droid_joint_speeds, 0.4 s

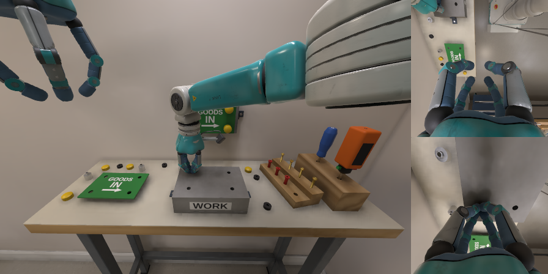R joints 79 -6 -78 28 -99 74 94, 518 45 75, 2 1 -100, -71 70 -1, 0, tips 0 -5 124, 8 0 124, 0 8 124, -7 0 124. L joints 86 61 -63 123 -76 95 -55, 356 188 329, 1 -1 -100, -71 -70 0, 30, tips 0 22 123, 22 0 123, 0 -22 123, -22 0 123. Torso joints 571. Base. Head 0 25. Camera 166 0 348, 91 0 -42, 0 -100 0

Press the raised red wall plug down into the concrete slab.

[0.04, 0.23, -0.01, 0.45, -0.01, 0.09, 0.24, 1.00, 0.000, 0.000, 0.000, 0.000, 0.000, 0.000, 0.000, 0.000, 0.000, 0.000, 0.000, 0.000, 0.01, 0.00, 0.00, 0.03, 0.01, 0.00, 0.03, 0.77, 0.000, 0.000, 0.000, 0.000, 0.000, 0.000, 0.000, 0.000, 0.000, 0.000, 0.000, 0.000, 0.000, 0.000, 0.000, 0.000, 0.00, 0.00]
